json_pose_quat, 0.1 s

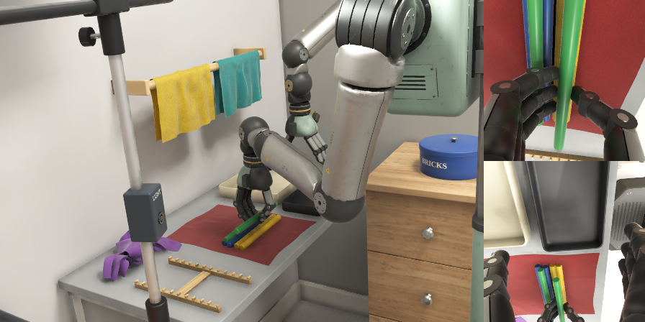R 463 -206 896, 1 0 -100, -100 0 -1, 126, tips 0 -75 145, 23 74 147, 0 74 147, -23 74 147. L 490 20 818, 7 1 -100, -100 -2 -7, 11, tips 0 15 145, 23 -13 147, 0 -14 146, -23 -14 147. Base. Camera -245 1092 1393, 55 -78 -31, -83 -55 -9
{"right": {"position": [0.463, -0.206, 0.896], "rotation": [0.004, -0.708, 0.706, -0.001], "gripper": 0.126, "thumb": [0.000, -0.075, 0.145], "index": [0.023, 0.074, 0.147], "middle": [0.000, 0.074, 0.147], "ring": [-0.023, 0.074, 0.147]}, "left": {"position": [0.490, 0.020, 0.818], "rotation": [0.028, -0.713, 0.700, -0.022], "gripper": 0.011, "thumb": [0.000, 0.015, 0.145], "index": [0.023, -0.013, 0.147], "middle": [0.000, -0.014, 0.146], "ring": [-0.023, -0.014, 0.147]}, "base": [0.000, 0.000, 0.000]}

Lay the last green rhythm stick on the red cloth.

{"right": {"position": [0.463, -0.205, 0.896]}, "left": {"position": [0.492, 0.013, 0.805], "rotation": [0.027, -0.713, 0.700, -0.024], "gripper": 0.000, "thumb": [0.000, 0.005, 0.141], "index": [0.023, -0.008, 0.145], "middle": [0.000, -0.011, 0.145], "ring": [-0.023, -0.009, 0.145]}}
